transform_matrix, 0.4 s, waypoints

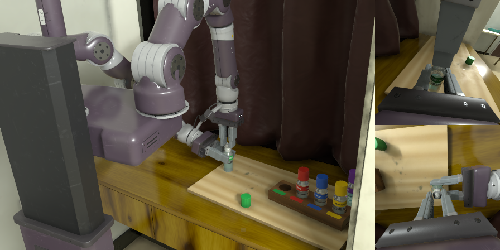R 415 -208 118, -2 1 -100, 12 99 0, 23. L 414 -209 66, -11 -96 -26, -99 12 0, 33. Base. Camera -734 -704 770, 79 44 -42, 46 -88 -6
right matrix: -0.993 0.119 -0.015 0.415 0.119 0.993 0.007 -0.208 0.016 0.005 -1.000 0.118; gripper: 0.023
left matrix: -0.026 -0.993 -0.113 0.414 -0.262 0.116 -0.958 -0.209 0.965 0.004 -0.264 0.066; gripper: 0.033
base: 0.000 0.000 0.000

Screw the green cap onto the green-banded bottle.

right matrix: -0.995 0.093 -0.017 0.409 0.093 0.996 -0.002 -0.212 0.017 -0.003 -1.000 0.135; gripper: 0.026
left matrix: -0.027 -0.993 -0.113 0.414 -0.261 0.116 -0.958 -0.209 0.965 0.003 -0.262 0.066; gripper: 0.031
